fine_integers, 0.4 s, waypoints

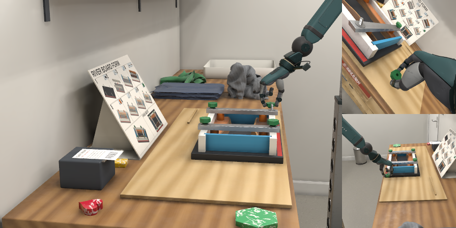R 178 -406 82, 0 0 -100, 24 -97 0, 15, tips 15 26 124, 15 69 125, 7 44 67. Base. Camera 1992 -430 462, -96 -19 -23, -19 98 -1
17754,-40567,8173,31135,3864,4,1543,1550,2584,12413,1528,6883,12532,667,4372,6704,0,0,0

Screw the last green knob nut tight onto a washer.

23864,-40504,13065,30867,5920,-15,62,1634,3889,12114,1635,5586,12229,667,4373,6362,-1,0,-3
